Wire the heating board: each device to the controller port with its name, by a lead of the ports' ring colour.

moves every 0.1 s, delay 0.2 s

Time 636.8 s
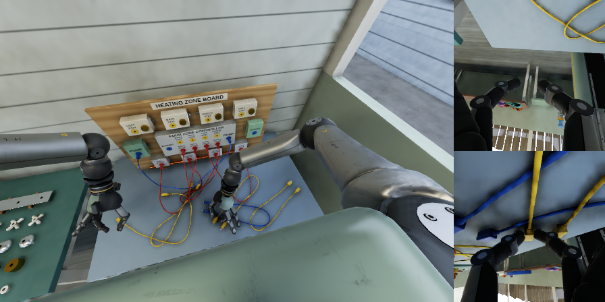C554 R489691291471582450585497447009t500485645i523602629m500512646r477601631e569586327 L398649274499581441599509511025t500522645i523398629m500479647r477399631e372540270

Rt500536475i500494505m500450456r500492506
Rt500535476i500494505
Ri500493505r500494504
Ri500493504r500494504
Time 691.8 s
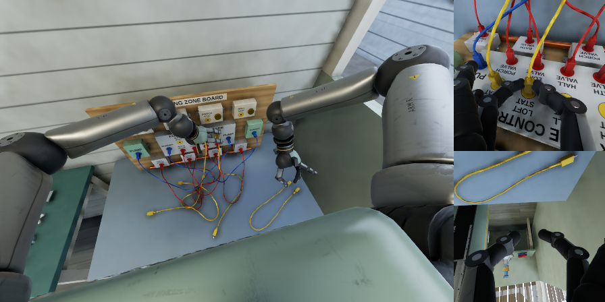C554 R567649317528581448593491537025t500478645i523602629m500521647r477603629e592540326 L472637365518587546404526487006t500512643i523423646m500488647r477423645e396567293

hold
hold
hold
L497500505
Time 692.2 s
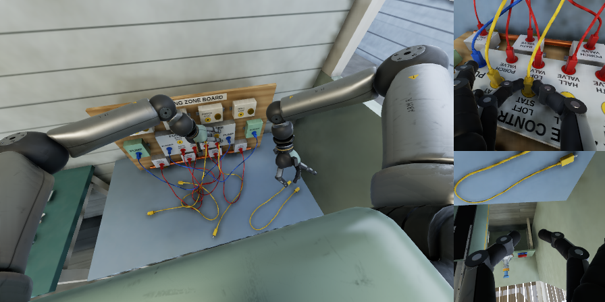C554 R567649317528581448593491537025t500478645i523602629m500521647r477603629e592540327 L471637367518587546404526487006t500511643i523423646m500487647r477423645e397567294

L498499501
L499499498
L499499496
L499499496
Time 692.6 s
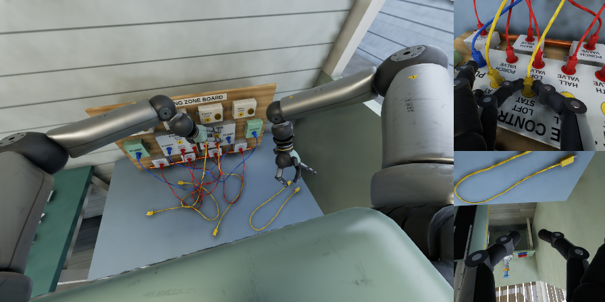C554 R567649317528581448593491537025t500478645i523602629m500521647r477603629e591540326 L471637366518587546404526487006t500511643i523423646m500487647r477423645e397567293

L499499496
hold
hold
L499499497t500473484m500545468
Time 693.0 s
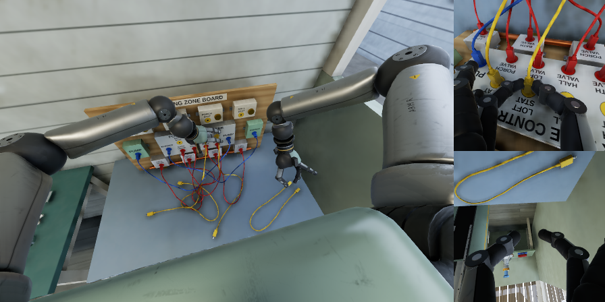C554 R567649316528581448593491537025t500478645i523602629m500521647r477603629e592540325 L471637365517587547404526487006t500511643i523423646m500487647r477423645e396567292

Lt500490496m500518493
Lt500501500m500501500
L499500498m500500499
Lt500500499m500500499
Lt500500499
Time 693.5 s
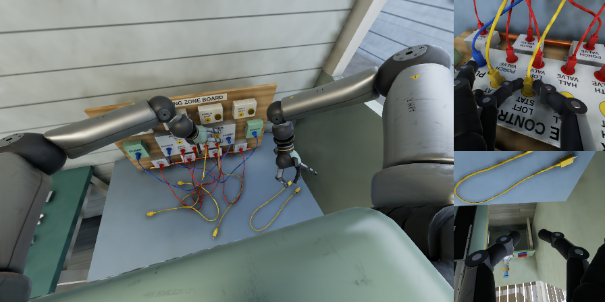C554 R567649316528581448593491537025t500478645i523602629m500521647r477603629e592540325 L471637365517587547404526487011t500513644i523423646m500484648r477423645e396567292

Lt500503499m500499499
Lt500508500i500492496m500494499r500492496
Lt500510501i500486492m500494499r500486493
L499499497t500507502i500481488r500486492
Lt500503502i500485490m500499500r500484490
Li500489492r500488491
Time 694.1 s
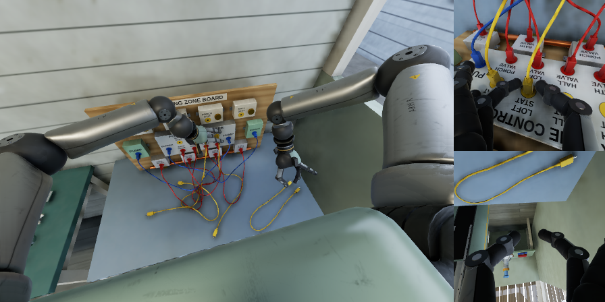C554 R567649316528581448593491537025t500478645i523602629m500521647r477603629e592540325 L471637365517587547404526487023t500520643i523413641m500479647r477413640e396567292

Li500493495m500501500r500491493
hold
R500500499500502500500 L500497495i500498498
R503501500500507500500 L500494487i500499499r500498498
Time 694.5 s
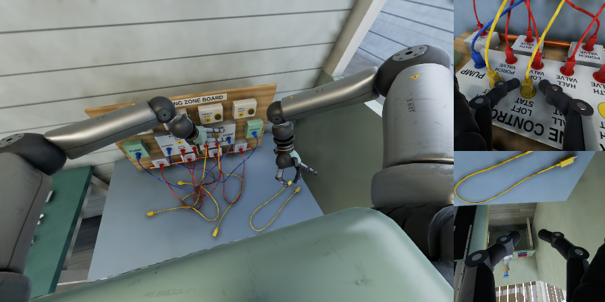C554 R567649316528581448593491537025t500478645i523602629m500521647r477603629e592540325 L471637364517587547404526487025t500522645i523399631m500479646r477401632e396567292

R506502501500516501500 L496491474500504500500
R508503501500527501500 L489491460500511501500r500499499
R508503501500536501500 L481492452501520501500r500497497
R509504501501542501500 L473496449502529501500r500497497
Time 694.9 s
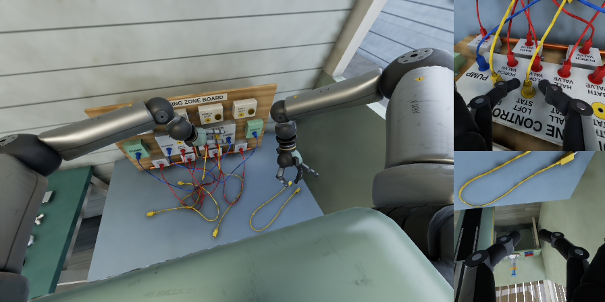C554 R568650317521581445596492525025t500478645i523602629m500521647r477603629e596541323 L471636359518587546404526489025t500522645i523398630m500479646r477399631e393566290

R510505501501543500500 L468500452502535501500e453497451
R510505501500544501500 L465502455502537501500r500497497e459495450
R510505501500544501500 L465504458502537501500e466495452
R510506501500544501500e540521445 L465506460502538500500e474495457
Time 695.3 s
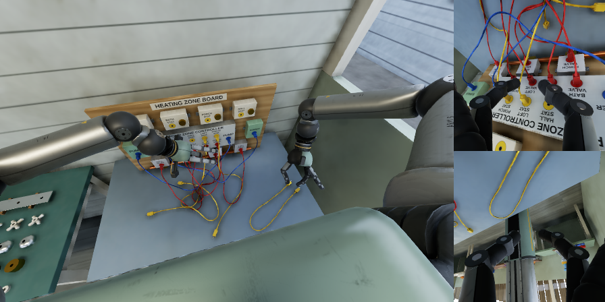C554 R572653318482581445591492459025t500478645i523602629m500521647r477603629e620548305 L459634336535586536409523534025t500522645i523398629m500479646r477400631e370565267

R511507501501544501500 L463506461503538499500e480492463
R512507499501544500500 L463507462503538499500
R509506500501544500500 L463507463503538499500
R509507499501545500500 L462508464502539499500
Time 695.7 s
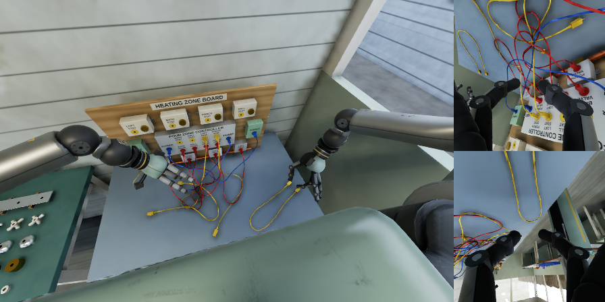C554 R576656319451581469546493411025t500478645i523602629m500521647r477603629e636555280 L444637319550585515441520578025t500522645i523398629m500479646r477400631e360562250

R508507499501544500500 L463508466502539499500
R507508499501544501500 L464509467502539498500
R506509500501544501500 L465509468502539498500e503489512
R506510500500545500500e501496463 L465510468502541498500e507480517
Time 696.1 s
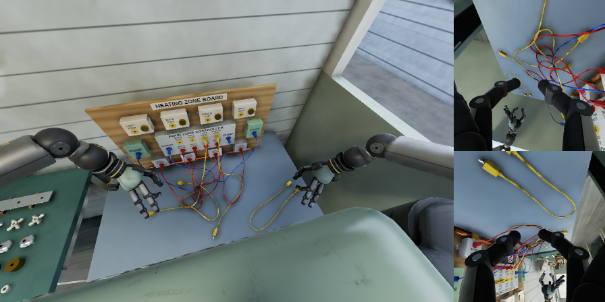C554 R579659320443582502488494401025t500478645i523602629m500521647r477603629e641556260 L430640305553585492488517598025t500522645i523398629m500479646r477400631e358560247

R505509500500544500500e500487483 L466509469501540498500e510471524
R506510499500544500500e500484502 L466509470501541497500e513468528
R506511500501544500500e500488521 L466508472501542497500e515475528
R505513501501545500500e500496539 L468509472500543498500
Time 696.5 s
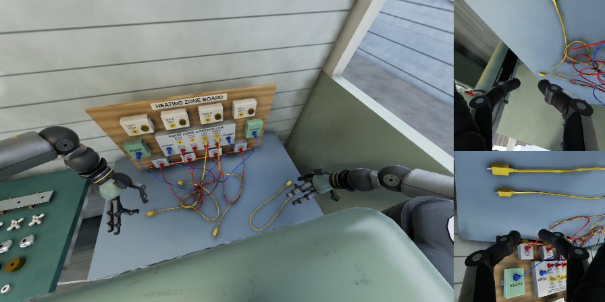C554 R583663322459582541424495435025t500478645i523602629m500521647r477603629e642552245 L414644289541583462551514585025t500522645i523398629m500479646r477400631e362549256

R504514501500544500500e496508552 L473508476500541498500e516487525
R503515501499544499500e492519558 L479506480499539497500e517486525
R502516500499540500500 L485504486499531498500e514490520
R501513500500531500500 L493502493499518499500
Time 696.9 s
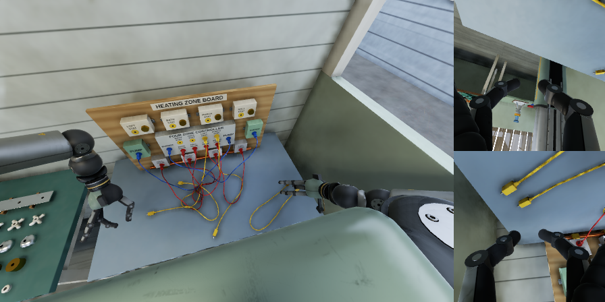C554 R587669323495582557400496496025t500478645i523602629m500521647r477603629e641554264 L401648278515582445591510539025t500522645i523398629m500479646r477400631e368542266

R501512500500525499500 L498500496500509500500
R501512499499524499500e489519525 L499500496500507500500
R501512500499521500500e490518521 L499500498500505500500
R502514499499517500500e488520520
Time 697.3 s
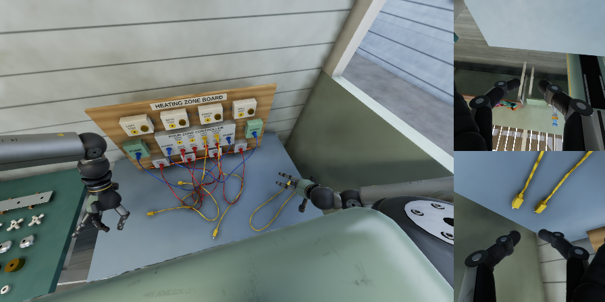C554 R589675323522582553409497542025t500478645i523602629m500521647r477603629e636563278 L397649274501581442599509514025t500522645i523398629m500479646r477400631e370541269

R503514502500516500500e486525520
R504516500499515500500e485529517
R504517499499510500500e488524509
R503518498e493515502
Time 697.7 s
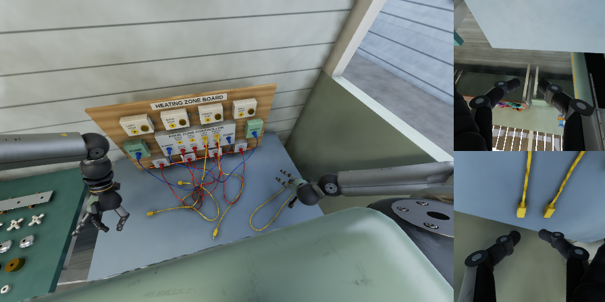C554 R590680324533582547421497561025t500478645i523602629m500521647r477603629e632570284 L397649274499581441599509511025t500522645i523398629m500479646r477400631e371541270

R502512498500501500500
R501505498
R500500500
hold
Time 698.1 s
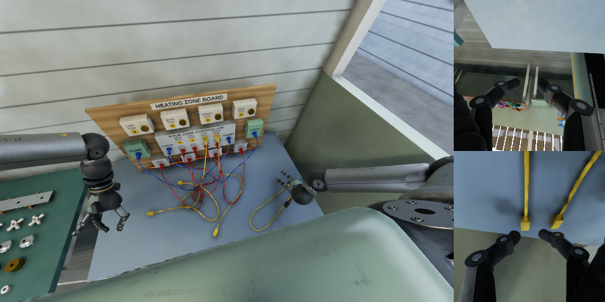C554 R591687324537582543427497568025t500478645i523602629m500521647r477603629e629577285 L397649274499581441599509511025t500522645i523398629m500479646r477400631e371541270

hold
hold
R500500498
R500502496501501499500
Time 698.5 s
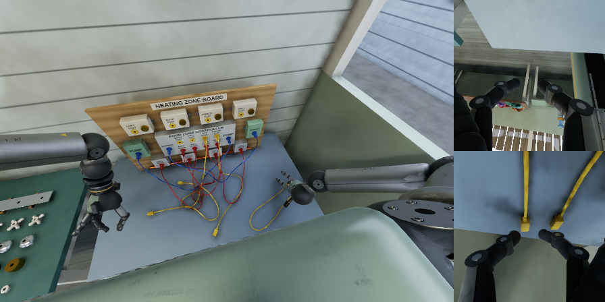C554 R591687324537582543427497568025t500478645i523602629m500521647r477603629e630577285 L397649274500581441599509511025t500522645i523398629m500479646r477400631e371541270

R500503495
R500504496
R500505497500501500500
R500505498
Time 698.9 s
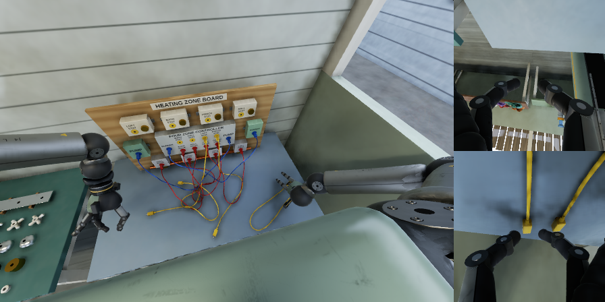C554 R591688323538582543427498569025t500478645i523602629m500521647r477603629e629578286 L397649274500581441599509511025t500522645i523398629m500479646r477400631e371541270

R500505499
R501505499
R500505499
R500505499
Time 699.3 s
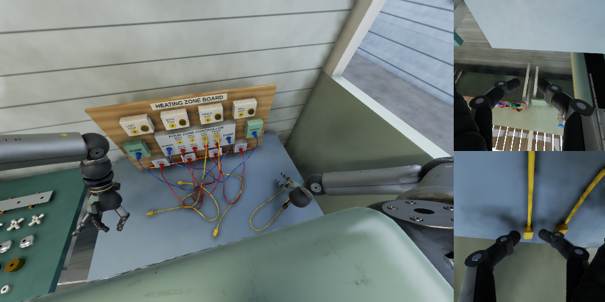C554 R591691323539582543428498569025t500478645i523602629m500521647r477603629e628579286 L397649274500581441599509511025t500522645i523398629m500479646r477400631e371541270

R500499499
hold
hold
hold
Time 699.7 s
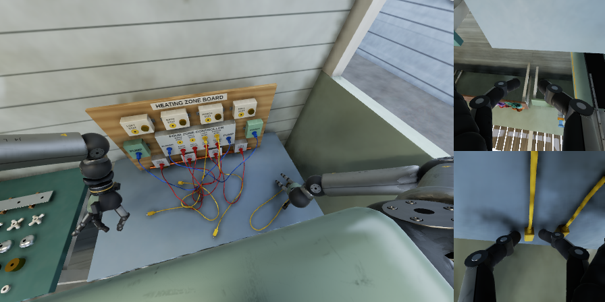C554 R591691323539581543428498569025t500478644i523602629m500521647r477603629e628579287 L397649275500581441599509511025t500522645i523398629m500479646r477400631e371541270

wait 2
R499499498
hold
Rt500503500m500497500
Rt500504500m500495500
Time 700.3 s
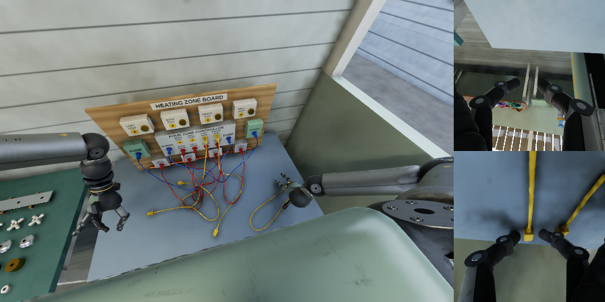C554 R591691323539582543428498569025t500478645i523602629m500521647r477603629e628579286 L397649274499581441599509511025t500522645i523398629m500479646r477400631e371541270

Rt500504500
Rt500504500m500495500
Rt500504500m500495500
Rt500504500m500495500
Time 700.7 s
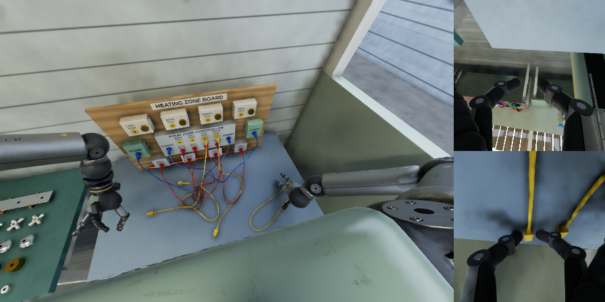C554 R591691323539582543428498569017t500481645i523602629m500517647r477603629e628579286 L397649274500581441599509511025t500522645i523398629m500479646r477400631e371541270

Rt500504500m500495500
Rt500506498i500500501m500489496
Rt500521490i500497503m500468481r500497503
Rt500533479i500494505m500453462r500494505
Rt500536475i500494505m500451456r500492506
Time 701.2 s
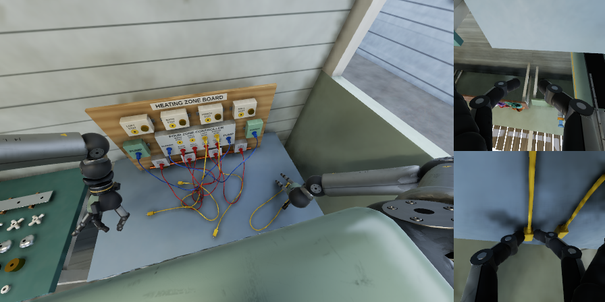C554 R591691323539582543428498569009t500485645i523602629m500512647r477603629e628579286 L397649274500581441599509511025t500522645i523398629m500479646r477400631e371541270

Rt500536475i500494505m500450456r500494505
Ri500494505r500494505
Rt500535477i500493505r500493505
Ri500493505r500494504
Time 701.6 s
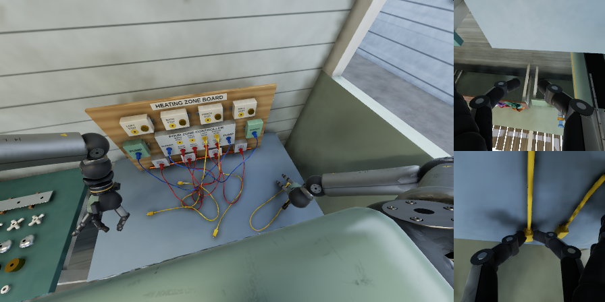C554 R591691323539582543428498569006t500487643i523596635m500511646r477595635e628579286 L397649274500581441599509511025t500522645i523398629m500479646r477400631e371541270

R499495499501498501500
R497489500501495501500i500495503r500496502
R495485501501490501500
R491483502502486502500r500496502e507480497
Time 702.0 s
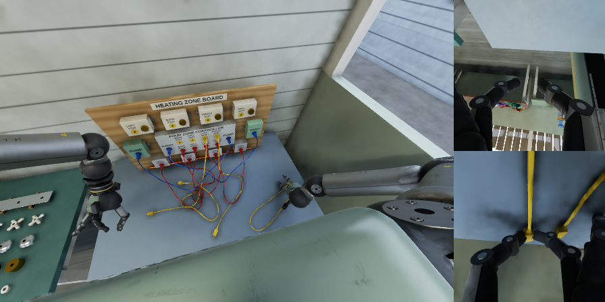C554 R590690323538582544427497568006t500487643i523589640m500511646r477589640e629578286 L397649274500581441599509511025t500522645i523398629m500479646r477400631e371541270

R491482503502484502500i500497501r500495502e507482495
R491481504502483502500e507485492
R486477506503477502500i500497502r500495502
R477469511504469504500i500496502r500496502
